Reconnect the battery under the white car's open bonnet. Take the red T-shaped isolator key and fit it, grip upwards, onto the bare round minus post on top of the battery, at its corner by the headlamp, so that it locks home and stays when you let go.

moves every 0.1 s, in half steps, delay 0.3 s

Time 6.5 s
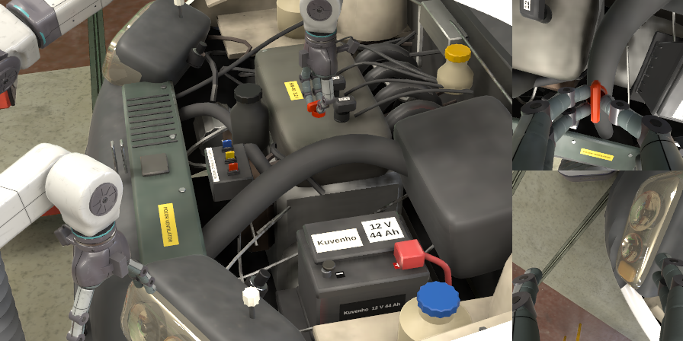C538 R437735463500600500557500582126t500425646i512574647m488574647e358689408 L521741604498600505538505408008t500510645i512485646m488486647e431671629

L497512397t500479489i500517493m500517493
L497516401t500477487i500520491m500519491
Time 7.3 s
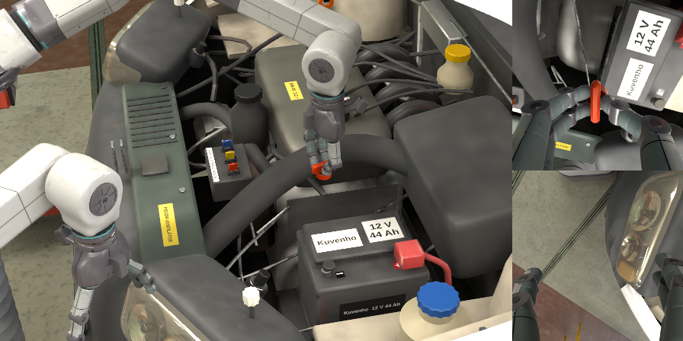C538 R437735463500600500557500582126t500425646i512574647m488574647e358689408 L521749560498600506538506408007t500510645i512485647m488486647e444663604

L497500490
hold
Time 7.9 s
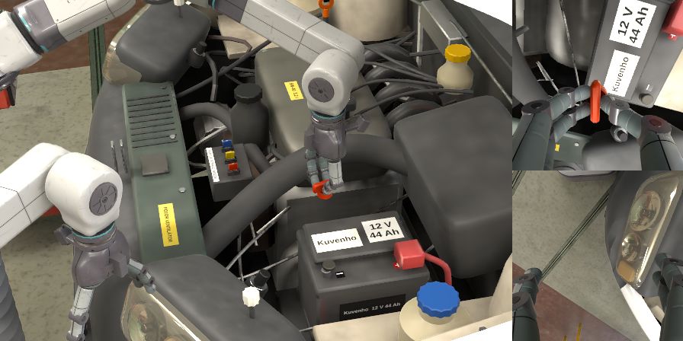C538 R437735463500600500557500582126t500425646i512574647m488574647e358689408 L521751555498600505538505408007t500510645i512485647m488486647e446663600

L497498494
L495502482
L493510467
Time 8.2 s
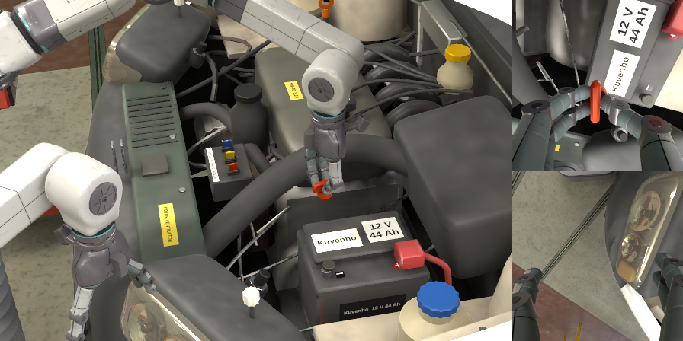C538 R437735463500600500557500582126t500425646i512574647m488574647e358689408 L521751555498600505538505408007t500510645i512485647m488486647e446663600

L491518453
L490524445
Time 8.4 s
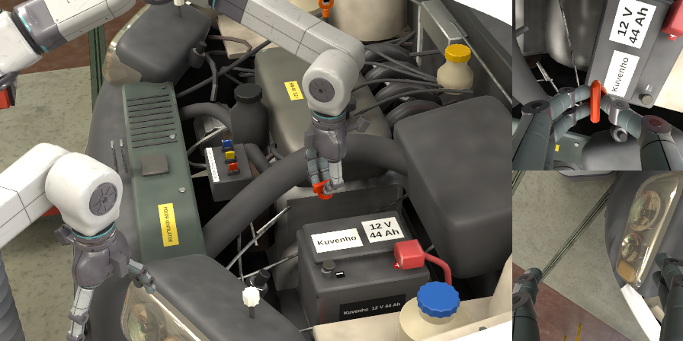C538 R437735463500600500557500582126t500425646i512574647m488574647e358689408 L521752554498600505538505408007t500510645i512485647m488486647e446663600

L492526445
L493524453
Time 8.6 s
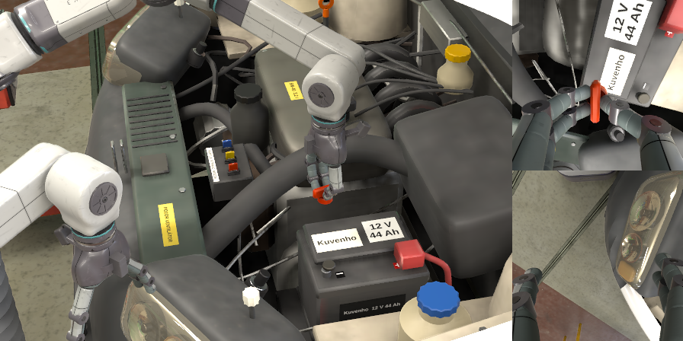C538 R437735463500600500557500582126t500425646i512574647m488574647e358689408 L521753551498600505538505408007t500510645i512485647m488486647e447663598

L492518461
L494512471
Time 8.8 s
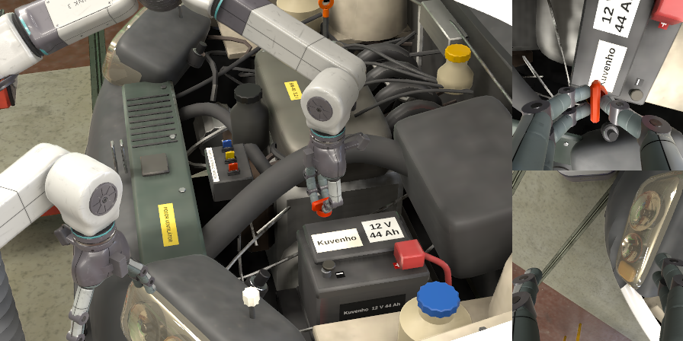C538 R437735463500600500557500582126t500425646i512574647m488574647e358689408 L520756545498600505538506408007t500510645i512485647m488486647e448664593

L495508481
L496504488
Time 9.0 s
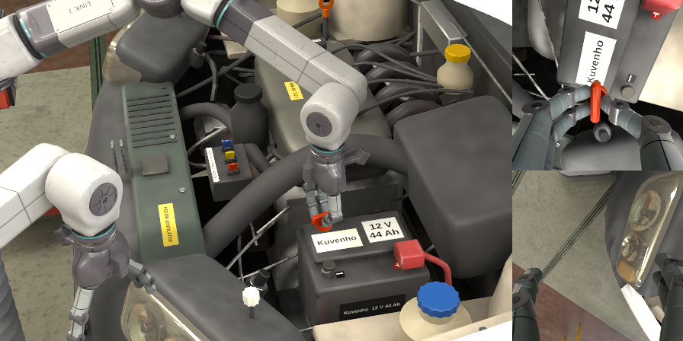C538 R437735463500600500557500582126t500425646i512574647m488574647e358689408 L520759539498600505538506408007t500510645i512485647m488486647e450665589

hold
hold
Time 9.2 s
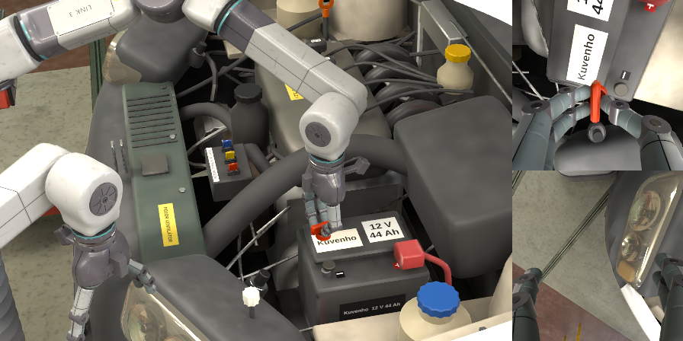C538 R437735463500600500557500582126t500425646i512574647m488574647e358689408 L519761536498600505538506408007t500510645i512485647m488486647e450666587

hold
L496496501
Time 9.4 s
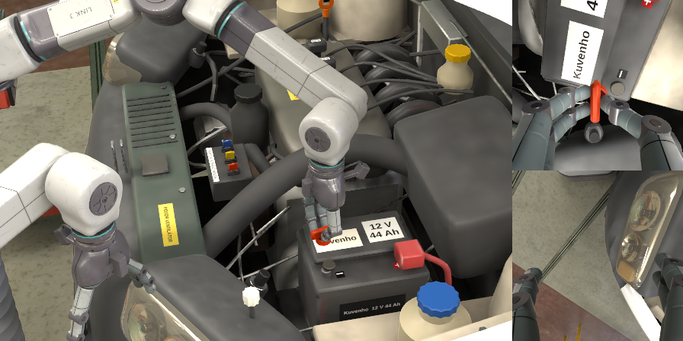C538 R437735463500600500557500582126t500425646i512574647m488574647e358689408 L519762534498600505538505408007t500510645i512485647m488486647e451667585

hold
L494492501
hold
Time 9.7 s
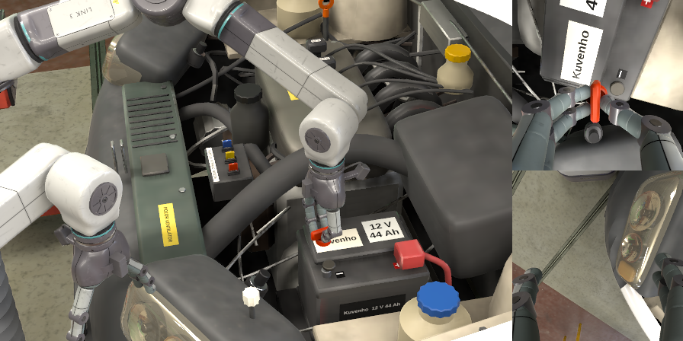C538 R437735463500600500557500582126t500425646i512574647m488574647e358689408 L519762534498600505538505408007t500510645i512485647m488486647e451667585

L494494501
hold
hold
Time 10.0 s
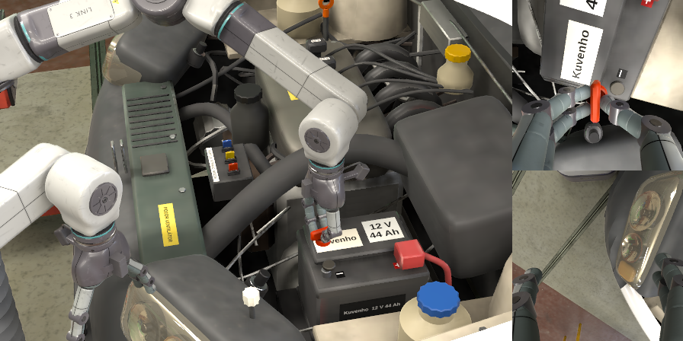C538 R437735463500600500557500582126t500425646i512574647m488574647e358689408 L519762534498600505538505408007t500510645i512485647m488486647e451666586

L497496496
L502496486
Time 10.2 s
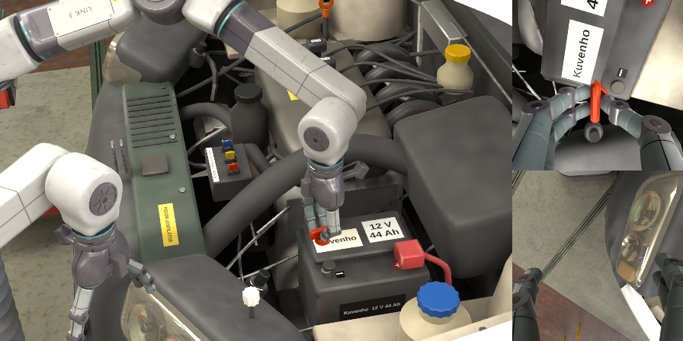C538 R437735463500600500557500582126t500425646i512574647m488574647e358689408 L519762534498600505538505408007t500510645i512485647m488486647e451666586

L506498473
L507504467
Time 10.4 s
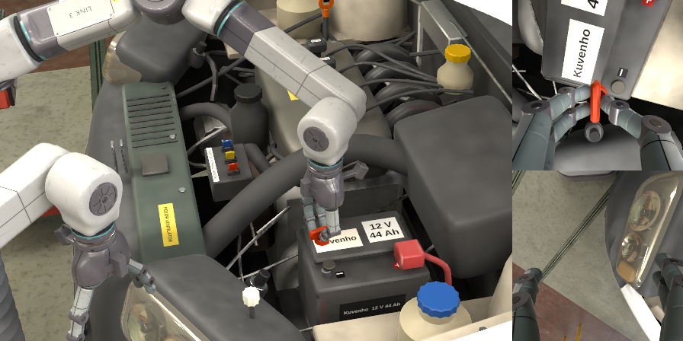C538 R437735463500600500557500582126t500425646i512574647m488574647e358689408 L519762534498600505538505408007t500510645i512485647m488486647e451666586

L507510467
L505518481
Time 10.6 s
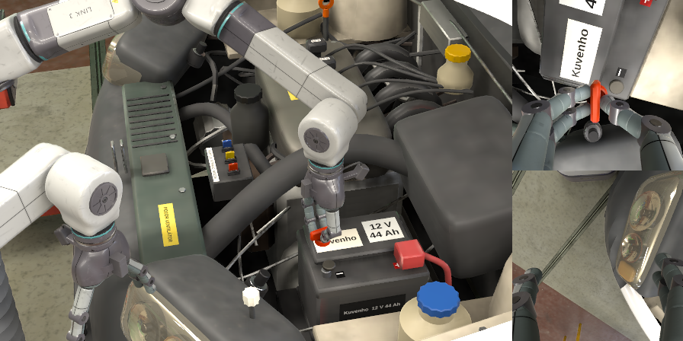C538 R437735463500600500557500582126t500425646i512574647m488574647e358689408 L519762533498600505538505408007t500510645i512485647m488486647e451667585

L501520494
L498516498
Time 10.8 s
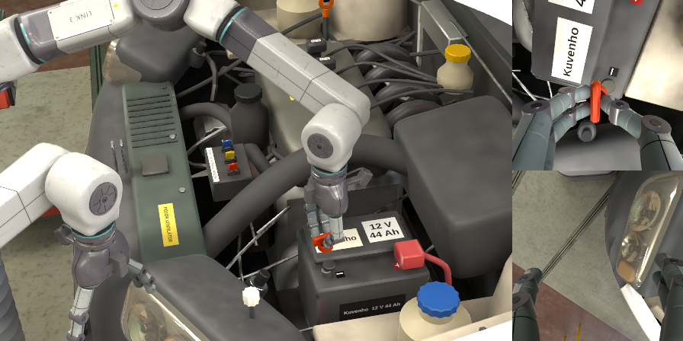C538 R437735463500600500557500582126t500425646i512574647m488574647e358689408 L520763529498600505538505408007t500510645i512485647m488486647e452668581

L496510499
L496504501
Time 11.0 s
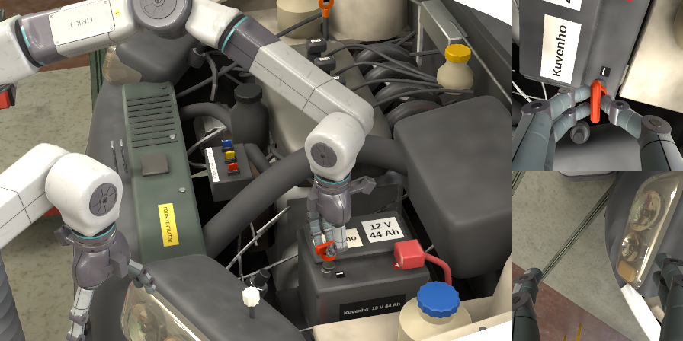C538 R437735463500600500557500582126t500425646i512574647m488574647e358689408 L521765527498600505538506408007t500510645i512485647m488486647e453670578

L496504501
L496506501
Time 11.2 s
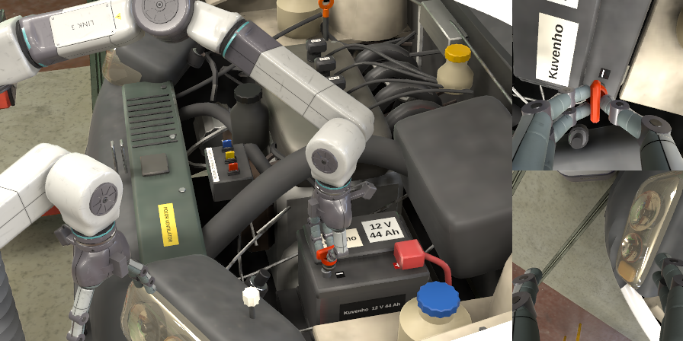C538 R437735463500600500557500582126t500425646i512574647m488574647e358689408 L521768527498600505538506408007t500510645i512485647m488486647e453671577

L496510501t500478488i500519492m500518492
L496516501t500475486i500521490m500520490
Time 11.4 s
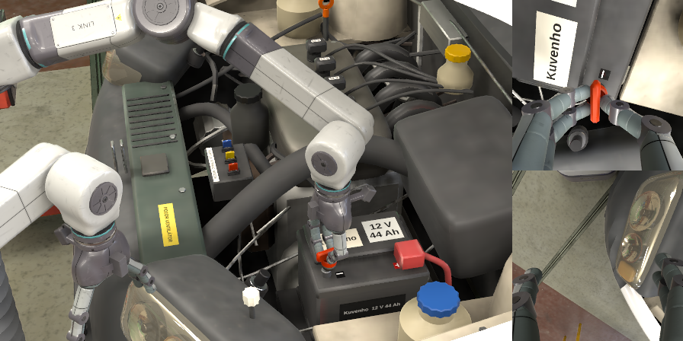C538 R437735463500600500557500582126t500425646i512574647m488574647e358689408 L521769527498600505538505408007t500510645i512485647m488486647e453672577

L496522501t500473484i500523489m500522489
L496526501t500472482i500524488m500523488
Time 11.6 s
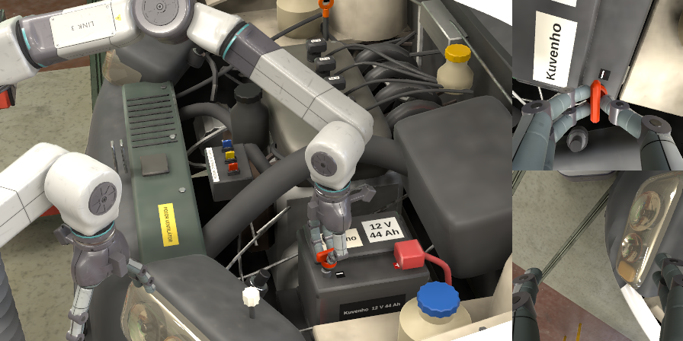C538 R437735463500600500557500582126t500425646i512574647m488574647e358689408 L521769527498600505538505408007t500510645i512485647m488486647e453672577

L496532501
hold
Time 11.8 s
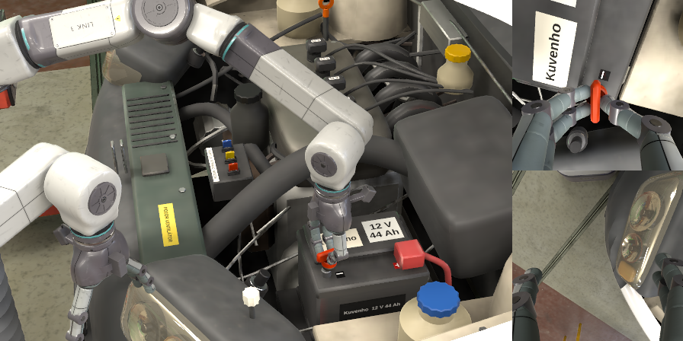C538 R437735463500600500557500582126t500425646i512574647m488574647e358689408 L522769527499600505538505408007t500510645i512485647m488486647e453673577

hold
hold
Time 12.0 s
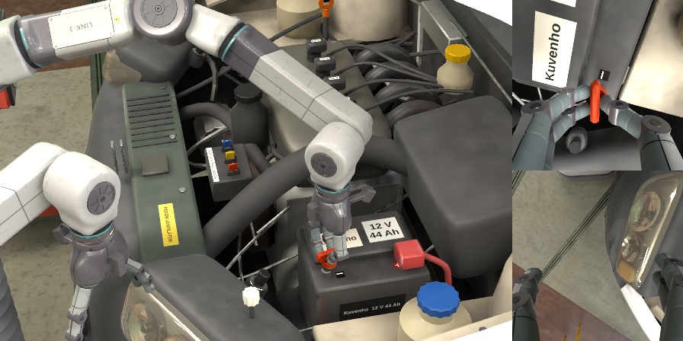C538 R437735463500600500557500582126t500425646i512574647m488574647e359689408 L522769527499600505538505408007t500510644i512484647m488485646e453673576

hold
L495522505
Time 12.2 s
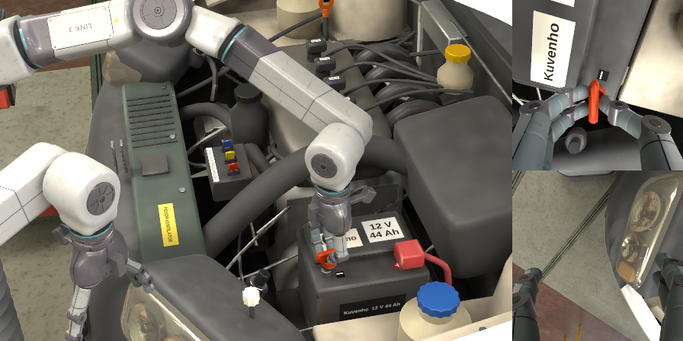C538 R437735463500600500557500582126t500425646i512574647m488574647e359689409 L522769526499600505538505408008t500508643i512483647m488484646e453673576

L495516505
L495508505
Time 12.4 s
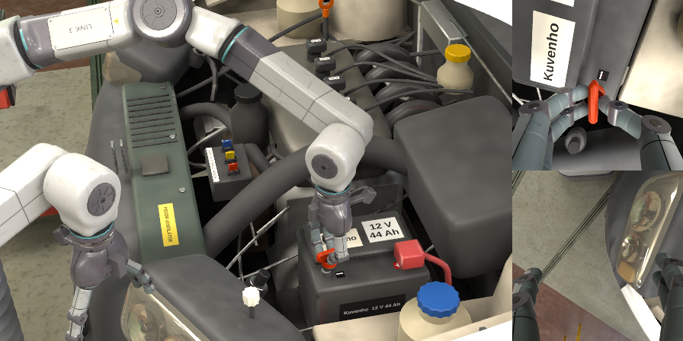C538 R437735463500600500557500582126t500425646i512574647m488574647e359689409 L522769526499600505538505408008t500508643i512483647m488484646e453673576

L495500505
L494496503
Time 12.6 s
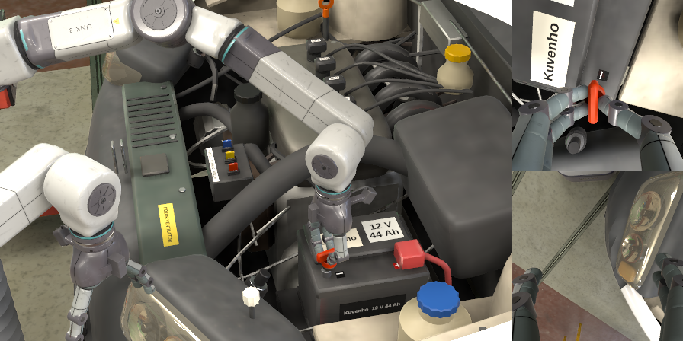C538 R437736463500600500557500582126t500425646i512574647m488574647e359689408 L522769526498600505538505408008t500508643i512483647m488484647e453673576

L494492503
L494490503
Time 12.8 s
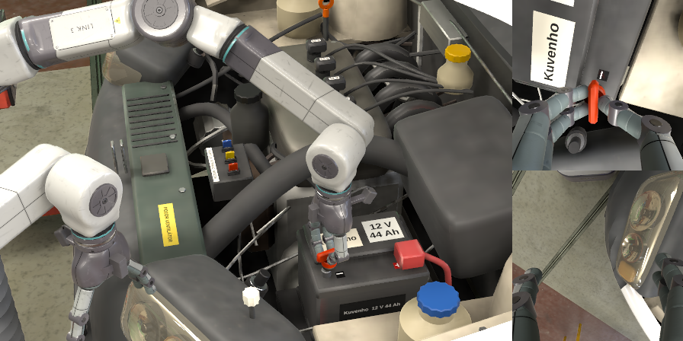C538 R437736463500600500557500582126t500425646i512574647m488574647e359689408 L522769526498600505538506408008t500508643i512483647m488484647e453673576

hold
hold
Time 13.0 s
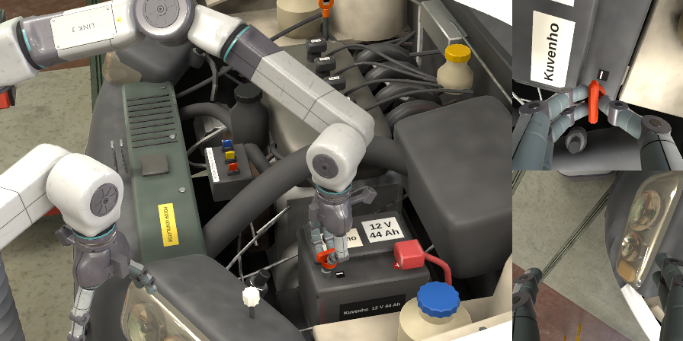C538 R437736463500600500557500582126t500425646i512574647m488574647e359689408 L522769526498600505538505408008t500508643i512483647m488484647e453672576

hold
hold
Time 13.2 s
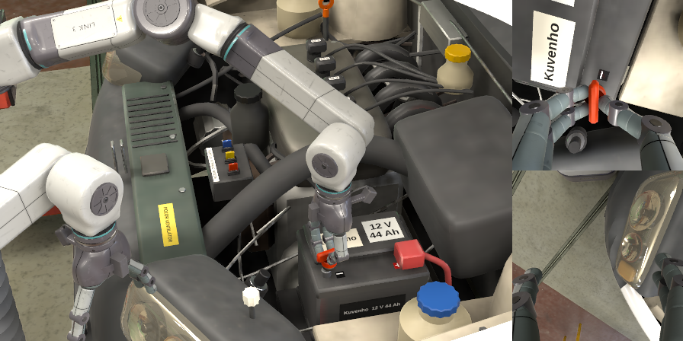C538 R437735463500600500557500582126t500425646i512574647m488574647e358689408 L522769526498600505538505408007t500509644i512484647m488485647e453672577

Lt500480490i500520493m500519493
L494494501t500512506i500491504m500490504
Lt500550507i500456504m500455504
L496494501t500560503i500444500m500444500
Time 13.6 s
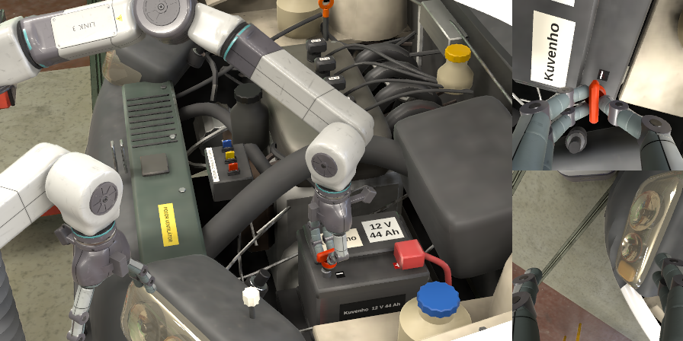C538 R437735463500600500557500582126t500425646i512574647m488574647e358689408 L522769526499600505538505408007t500509644i512484647m488485647e453672577

L498486500t500559494i500453495m500456496e503514495
L498468500t500529493i500475494m500475494e500500500
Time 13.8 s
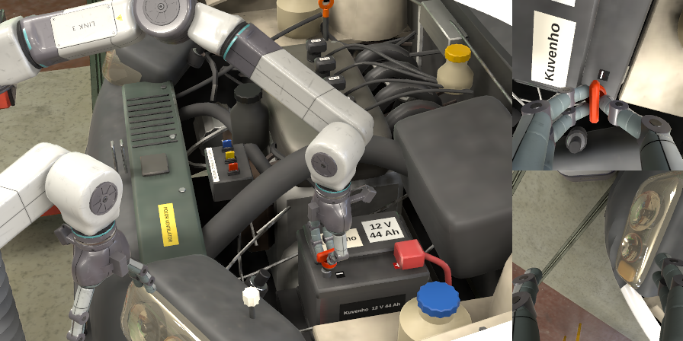C538 R437735463500600500557500582126t500425646i512574647m488574647e358689408 L522769527499600505538505408007t500509645i512484648m488485647e453672577

L498444500e496484499
R496498501 L496428501t500502499e494478499
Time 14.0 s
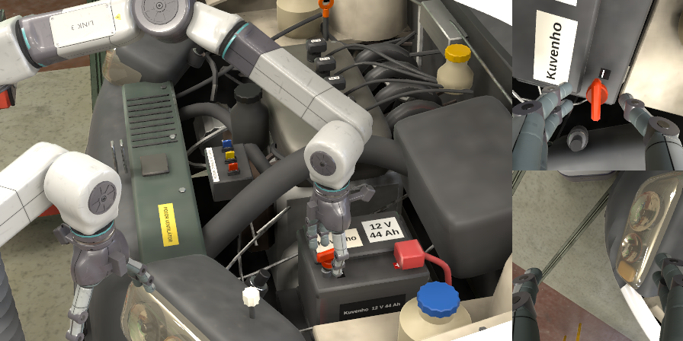C538 R437735463500600500557500582126t500425646i512574647m488574647e358689408 L521769527498600505538505408079t500547652i512451653m488451653e453672577

L498412498e492476503
L496412503e492474499
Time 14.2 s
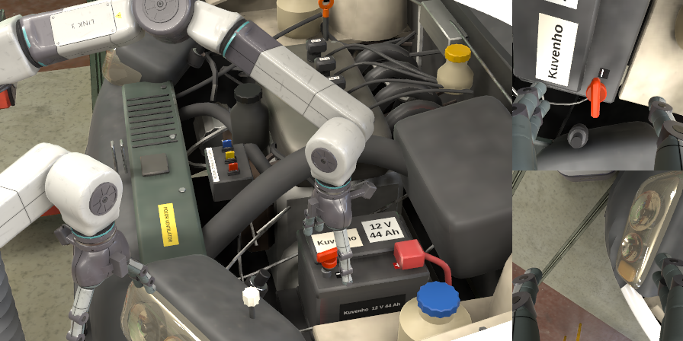C538 R437735463500600500557500582126t500425646i512574647m488574647e358689408 L522766527498600505538505408126t500574646i512430648m488432648e453671578

L496420501
L497420496
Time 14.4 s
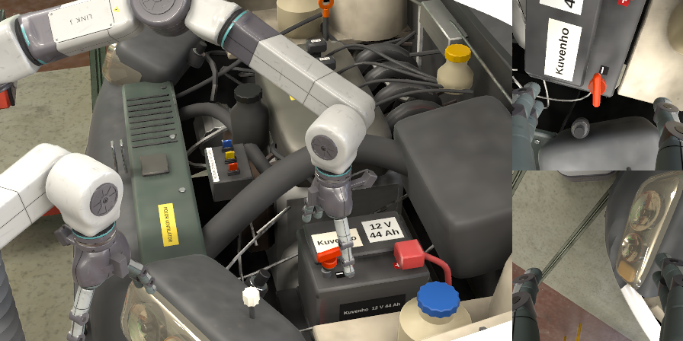C538 R437735463500600500557500582126t500425646i512574647m488574647e358688408 L522758527498600505538505408126t500576646i512426647m488427647e452667580

L496446501t500499500
L498462500
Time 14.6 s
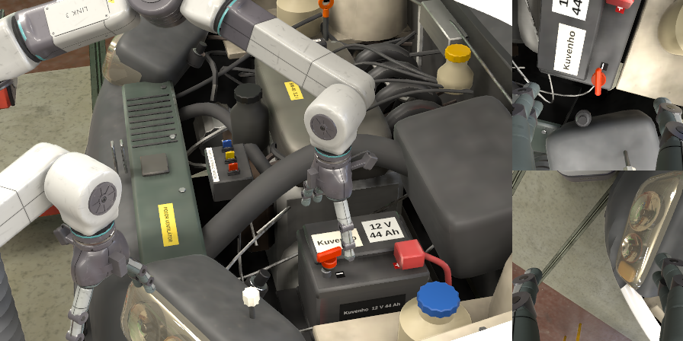C538 R437735463500600500557500582126t500425646i512574647m488574647e358688408 L521746527498600505538505408126t500576645i512426647m488426647e450661581

L496482501
hold
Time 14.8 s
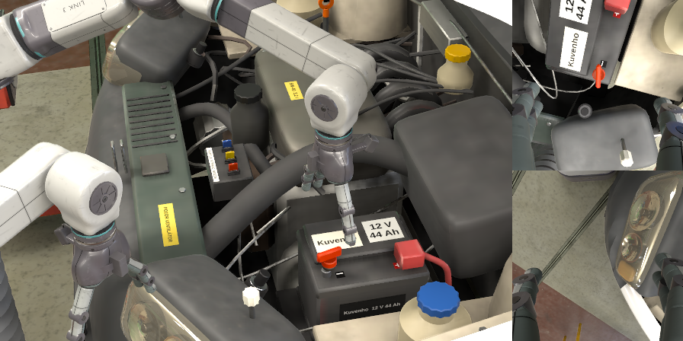C538 R437735463500600500557500582126t500425646i512574647m488574647e358688408 L521741527498600505538505408126t500576645i512426647m488426647e449660581

hold
hold
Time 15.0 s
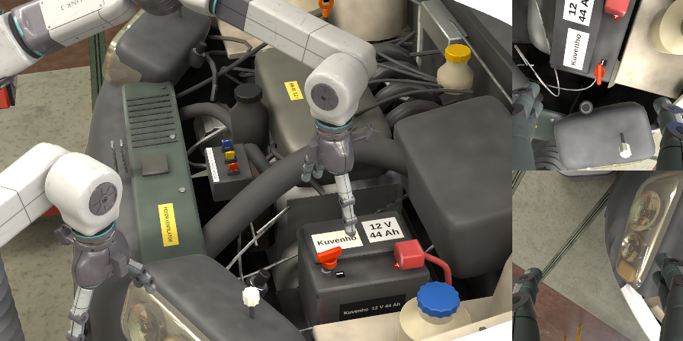C538 R437735463500600500557500582126t500425646i512574647m488574647e358688408 L521737527498600505538505408126t500575645i512426647m488426647e449659581

hold
hold
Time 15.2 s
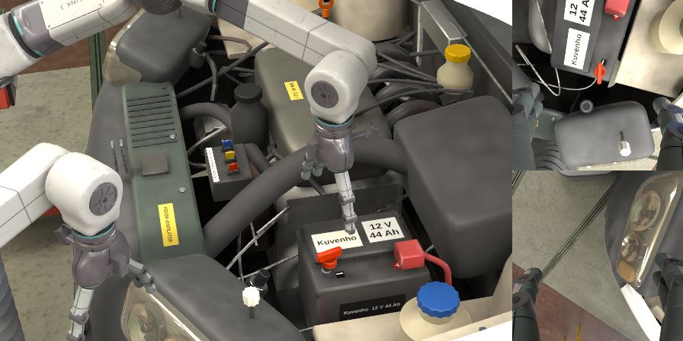C538 R437735463500600500557500582126t500425646i512574647m488574647e358689408 L521736527498600505538505408126t500575645i512426647m488426647e448658581

hold
L498496500
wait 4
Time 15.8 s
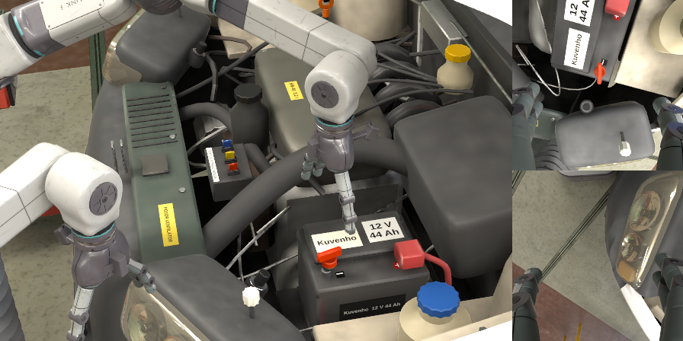C538 R437735463500600500557500582126t500425646i512574647m488574647e358688408 L522736527498600505538505408126t500575645i512426647m488426647e448658581

hold
hold
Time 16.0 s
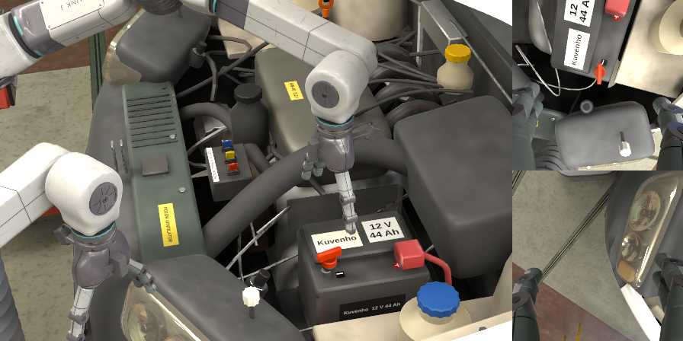C538 R437735463500600500557500582126t500425646i512574647m488574647e358688408 L522736527498600505538505408126t500575645i512426647m488426647e448658581

hold
hold
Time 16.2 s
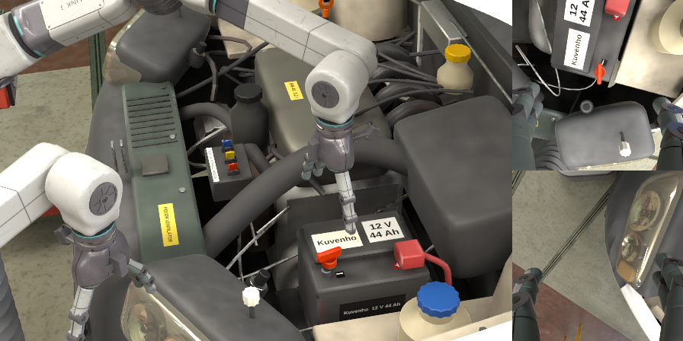C538 R437735463500600500557500582126t500425646i512574647m488574647e358688408 L522736527498600505538505408126t500575645i512426647m488426647e448658581

hold
hold
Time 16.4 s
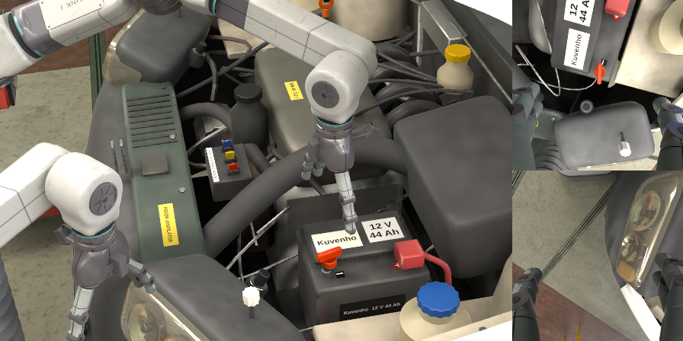C538 R437735463500600500557500582126t500425646i512574647m488574647e358688408 L522736527498600505538505408126t500575645i512426647m488426647e448658581

hold
L496496501
done
